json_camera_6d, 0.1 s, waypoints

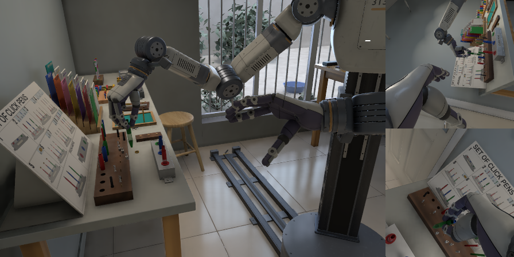R -186 -14 812, 3 92 39, -77 26 -58, 5, tips 15 35 124, 24 53 125, 7 56 126, -10 42 60, -21 40 54. L 114 18 572, -81 58 4, 49 72 -49, 96, tips 15 12 123, 21 -106 124, 4 -106 125, -13 -107 122, -28 -104 102. Base. Camera 453, -4 -92 -39
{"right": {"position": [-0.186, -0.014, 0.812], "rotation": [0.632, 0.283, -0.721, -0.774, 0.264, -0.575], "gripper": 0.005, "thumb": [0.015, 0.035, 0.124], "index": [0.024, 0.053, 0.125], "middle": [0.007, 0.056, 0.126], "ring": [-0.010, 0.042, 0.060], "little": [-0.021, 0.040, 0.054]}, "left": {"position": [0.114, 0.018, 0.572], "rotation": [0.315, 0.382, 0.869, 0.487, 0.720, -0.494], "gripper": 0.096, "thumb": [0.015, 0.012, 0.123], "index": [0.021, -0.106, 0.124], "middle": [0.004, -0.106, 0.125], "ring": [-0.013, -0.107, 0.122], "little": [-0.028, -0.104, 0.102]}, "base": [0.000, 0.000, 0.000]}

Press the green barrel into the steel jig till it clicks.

{"right": {"position": [-0.146, -0.043, 0.876], "rotation": [0.633, 0.277, -0.723, -0.773, 0.277, -0.571], "gripper": 0.000, "thumb": [0.015, 0.040, 0.122], "index": [0.023, 0.051, 0.124], "middle": [0.006, 0.053, 0.124], "ring": [-0.011, 0.042, 0.059], "little": [-0.021, 0.040, 0.055]}, "left": {"position": [0.114, 0.018, 0.572], "rotation": [0.321, 0.375, 0.870, 0.490, 0.720, -0.491], "gripper": 0.096, "thumb": [0.015, 0.012, 0.123], "index": [0.021, -0.106, 0.124], "middle": [0.004, -0.106, 0.125], "ring": [-0.013, -0.107, 0.122], "little": [-0.028, -0.104, 0.102]}, "base": [0.000, 0.000, 0.000]}
